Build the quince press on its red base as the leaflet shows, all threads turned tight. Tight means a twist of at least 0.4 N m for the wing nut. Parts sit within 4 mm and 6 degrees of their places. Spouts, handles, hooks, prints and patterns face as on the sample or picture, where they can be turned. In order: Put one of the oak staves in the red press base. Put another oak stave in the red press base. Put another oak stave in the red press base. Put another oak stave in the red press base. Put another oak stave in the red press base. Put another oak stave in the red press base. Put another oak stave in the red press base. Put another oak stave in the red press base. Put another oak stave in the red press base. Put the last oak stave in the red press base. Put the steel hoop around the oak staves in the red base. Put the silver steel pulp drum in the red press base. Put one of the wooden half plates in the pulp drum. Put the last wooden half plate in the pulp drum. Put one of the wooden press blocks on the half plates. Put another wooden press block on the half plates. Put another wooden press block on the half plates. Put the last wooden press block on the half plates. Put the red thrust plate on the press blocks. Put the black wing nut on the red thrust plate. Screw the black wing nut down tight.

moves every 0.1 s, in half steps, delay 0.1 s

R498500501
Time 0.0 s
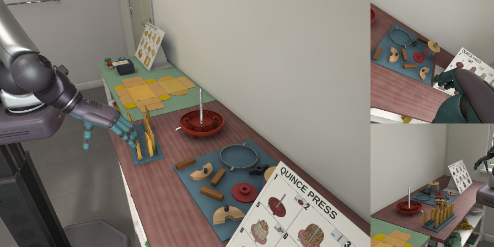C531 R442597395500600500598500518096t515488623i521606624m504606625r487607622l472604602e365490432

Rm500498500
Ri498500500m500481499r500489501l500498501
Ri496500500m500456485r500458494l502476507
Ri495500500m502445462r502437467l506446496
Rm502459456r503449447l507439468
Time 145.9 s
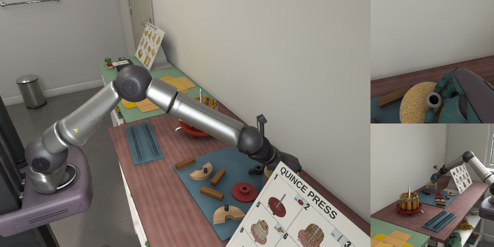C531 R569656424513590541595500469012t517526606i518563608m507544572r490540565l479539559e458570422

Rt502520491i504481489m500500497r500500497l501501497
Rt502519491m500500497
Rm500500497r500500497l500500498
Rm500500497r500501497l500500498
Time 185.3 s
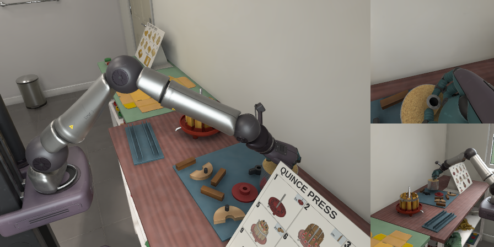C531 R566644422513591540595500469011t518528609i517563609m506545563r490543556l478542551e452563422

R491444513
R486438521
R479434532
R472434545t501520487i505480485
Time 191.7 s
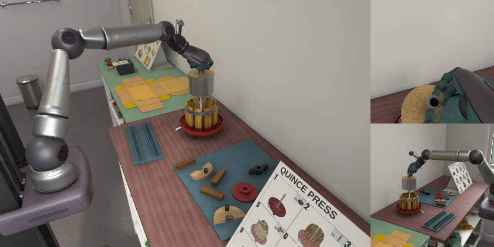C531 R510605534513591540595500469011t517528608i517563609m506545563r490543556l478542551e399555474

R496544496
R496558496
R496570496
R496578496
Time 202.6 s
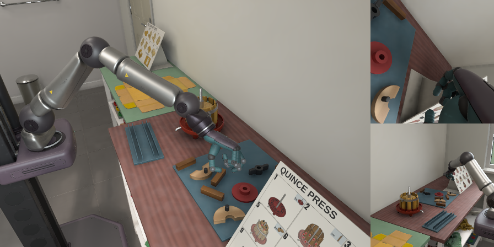C531 R520640403497585447600500495015t517526606i517568608m506543574r490540566l478539559e422563470

R501604484
R499586492498500498500
R498564496
R498534500
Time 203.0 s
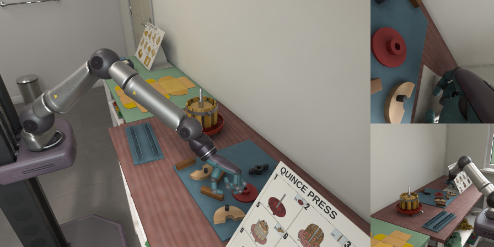C531 R521658400497584445600500496015t517526606i517568608m506543574r490540566l478539559e428572468

R498514500
hold
hold
hold
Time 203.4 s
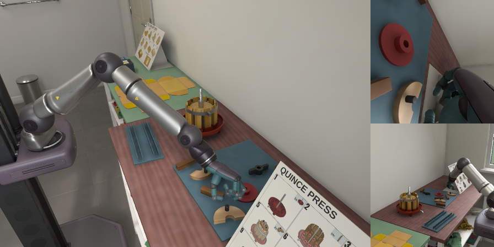C531 R521663399498583445600500496015t517526606i517568608m506543574r490540566l478539559e429574468

hold
hold
R498496502
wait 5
Re497496488
Re494492480
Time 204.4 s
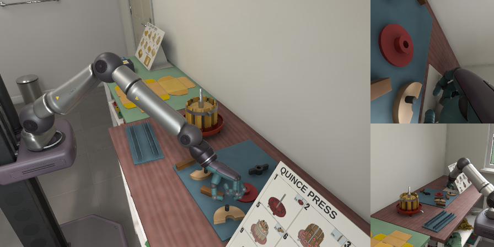C531 R521663400498583445600500496015t517526606i517568608m506543574r490540566l478539559e429574468

Re492490475
Re492490475
Re493492472
Re491490473
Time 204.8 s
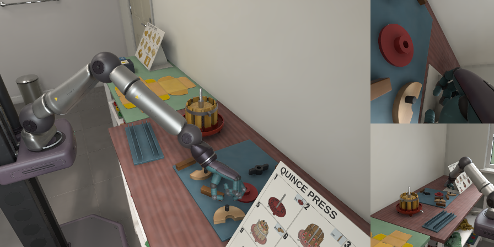C531 R521663400498583445600500496015t517526606i517568608m506543574r490540566l478539559e428572464

Re491492471
hold
Re494496480
hold
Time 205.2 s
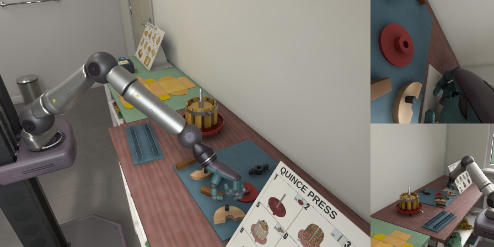C531 R521663400498583445600500496015t517526606i517568608m506543574r490540566l478539559e427571460

hold
hold
hold
R496514502500498500500t500502500i500497500
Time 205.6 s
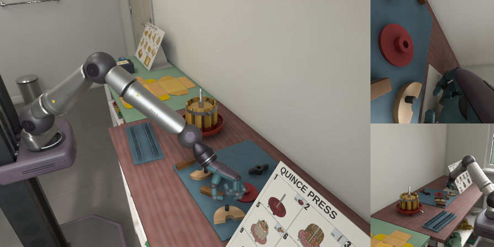C531 R521663400498583445600500496015t517526606i517568608m506543574r490540566l478539559e426571458

R496528504t500503499i500497499m500500499r500500499
R496544504t500501500i500499500m500501500r500500499
R498546504t500502499i500498499m500500499
R496544500t500499500i500499500m500500501r500500501
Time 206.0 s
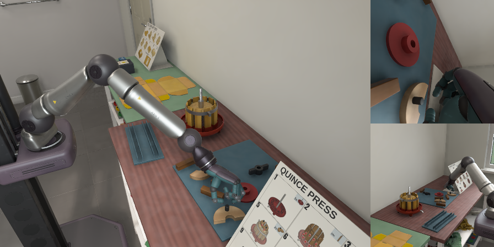C531 R521668400498583445600500497012t517528606i517566608m506544574r490540566l478539559e428573459

R498536500t500501499i500497499m500500499r499500500
R498522500t500500501i500500501m500500501r500500501
R498510502i500501500
hold
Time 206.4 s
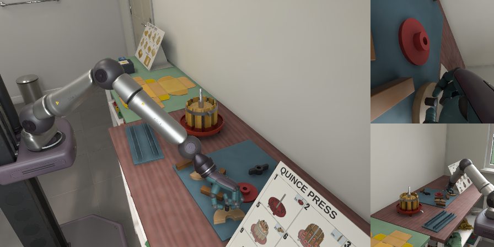C531 R521674400498583445600500497010t517529606i518565608m506543574r490540566l478539559e430577460

Rt500505500i500495500
Ri500495500
hold
Ri501495500
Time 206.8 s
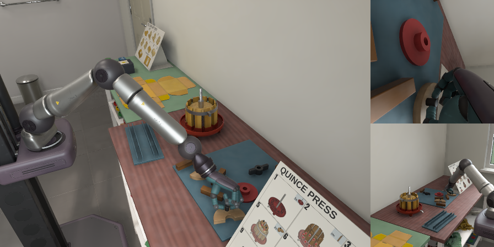C531 R521674400498583445600500497005t517533607i518562608m506543574r490540567l478539559e431577461

Ri501495500
Rt500502500i500497500
Rt501500499i500499499r500500499
Rt501503498i500497498m500500498r500500497l501500498
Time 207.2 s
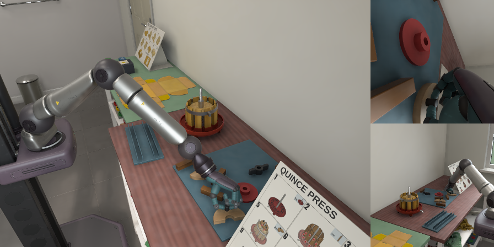C531 R521674400498583445600500497003t517533607i518559608m506543574r490540567l478539559e431577461

Rt501505496i501494496m500500497
Rm500500497r500500497l501501497
R498496500t500506497i501493497m500500497r500500497
R498480500t500506498i501494498m500500497r500500497l500500498
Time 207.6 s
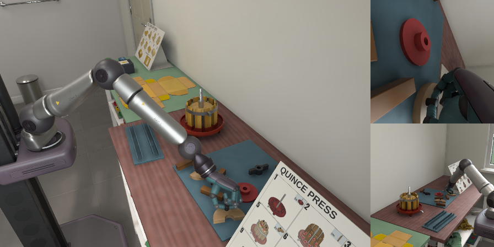C531 R521674400498583445600500497001t518534605i518558607m506543571r490540563l479540557e431577461

R496460504m500500497r500500497l500500498
R496434522500498500500m500500497r500500497l500500498
R492416547
R489410575500496500500m500500497r500501497l500501498
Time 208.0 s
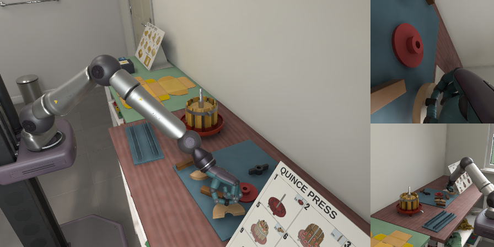C531 R520667402498583445600500497001t517534606i518558608m506543568r490540560l479540554e429574460

R487414598500496500500
R486426612500494500500m500500497l500501498
R485434616
R483440620500494500500m500501498r499501499l500501499
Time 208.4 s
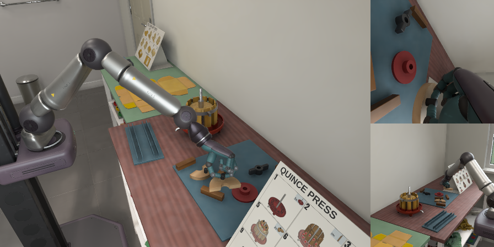C531 R519653419500583445600500500001t517534606i518558608m506544564r490541557l478541552e421563469

R483444622
R483446624500494502500
R483448622r500502499
R483448622500494500500
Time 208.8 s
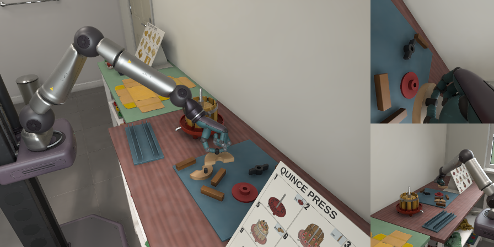C531 R516644440502583445600500503002t517534606i518558608m506544563r490542556l478542551e414556481

R483448622500494500500
R485448624500494500500
R485448622500496500500
R485448622500496500500
